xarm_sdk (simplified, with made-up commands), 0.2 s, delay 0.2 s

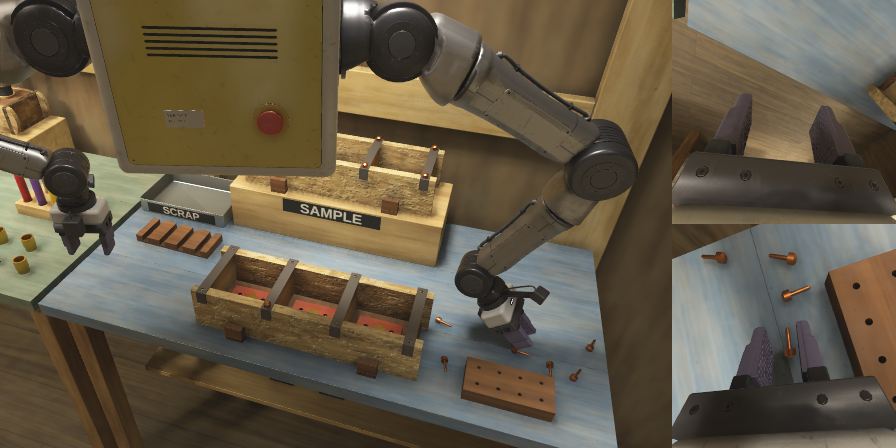R 21 -549 55, -31 -64 -71, -90 43 0, 27. L 130 344 190, 0 0 -100, 0 -100 0, 61. Base. Camera -714 -141 888, 80 -2 -60, 0 -100 2
right.set_servo_cartesian([21.2, -549.0, 55.3, -179.9, -44.8, -115.8])
right.set_gripper_position(244)
left.set_servo_cartesian([129.6, 344.3, 189.7, -179.9, 0.0, 0.1])
left.set_gripper_position(551)
base.move(0.0, 0.0, 0.0)

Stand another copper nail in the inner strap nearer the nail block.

right.set_servo_cartesian([22.0, -548.1, 26.9, -179.9, -44.8, -115.8])
left.set_servo_cartesian([129.6, 344.5, 189.8, -179.9, 0.0, 0.1])
